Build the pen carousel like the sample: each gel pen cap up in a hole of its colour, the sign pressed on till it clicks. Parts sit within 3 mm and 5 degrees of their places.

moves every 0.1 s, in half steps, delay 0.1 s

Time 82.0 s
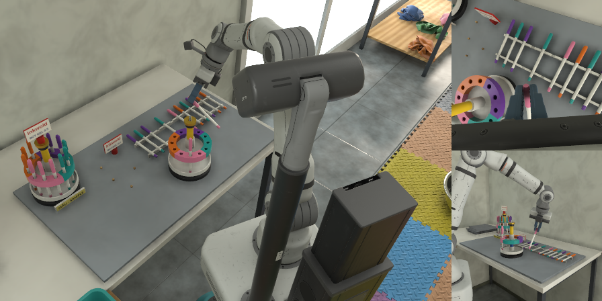C544 R489718525456588482513526596009e545627456

R525450441503478533500
R522450438503480535500
R519452435503480535500
R516452431503478535500
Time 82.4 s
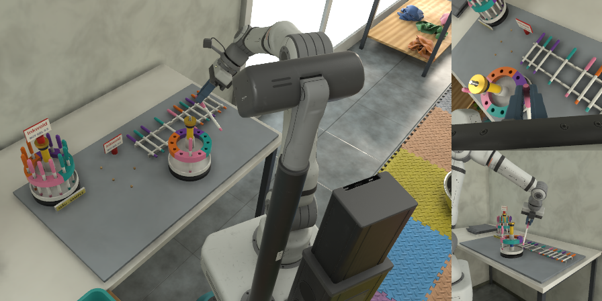C544 R494708513439575476493525597009e552623445

R512456430503478535500
R508458429503480535500
R504462427503480535500
R500464428503478535500
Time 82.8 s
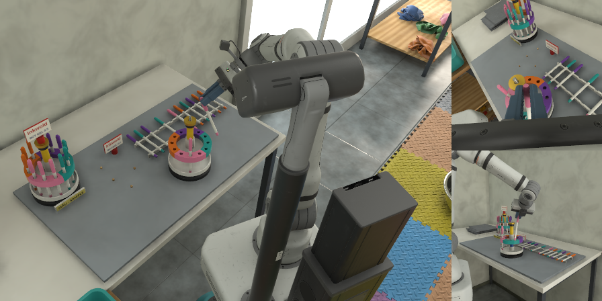C544 R497698498426559468473518595009e556621435

R497472429503478535500
R494480432503480533500
R493498447503482529500
R494516464502486524500
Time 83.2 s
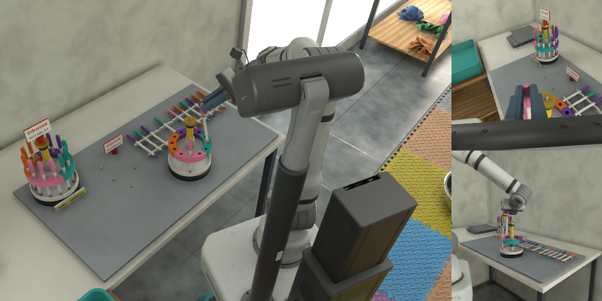C544 R496692482419538456455505589009e557620429

R497522484501492515500
R500518494
R501508498500498500500
hold
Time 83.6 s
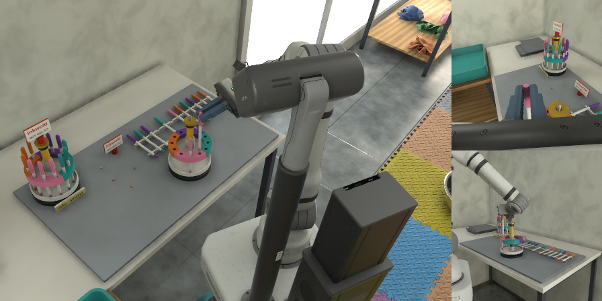C544 R496696478418531452450500587009e556621433

R500500500
hold
R499502502
R499506502
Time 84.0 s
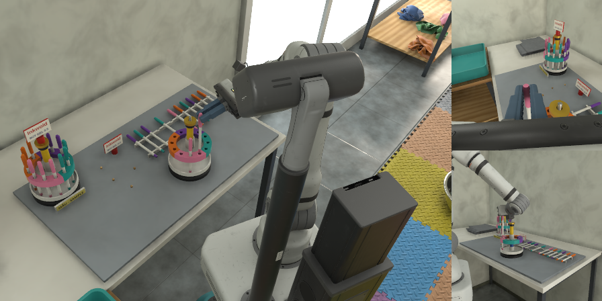C544 R496696478418531452449500586009e556621433

R500512500
R500520500
R500528500
R500542500
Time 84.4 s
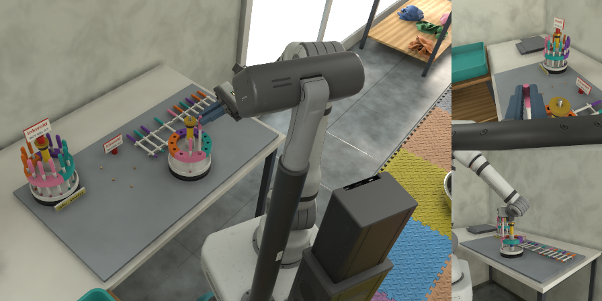C544 R496700478418531452449501586009e556621436

R500556500
R500566500
R500568500
R500552500
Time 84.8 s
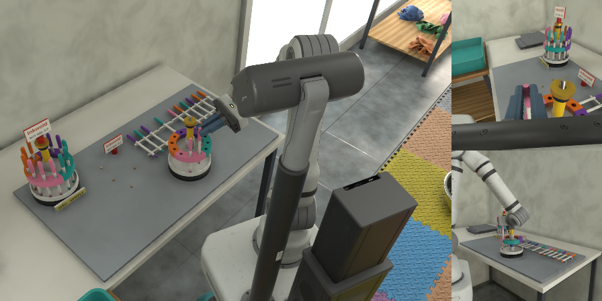C544 R496713478418531452449501586009e554623447

R502534501
R502516501
R500506500
hold
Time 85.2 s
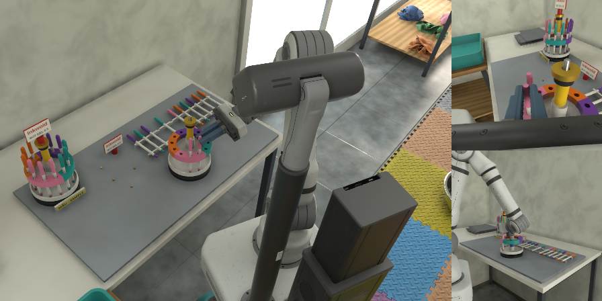C544 R496718478418531452449501586009e553624451

hold
R500500500500502500507
hold
hold
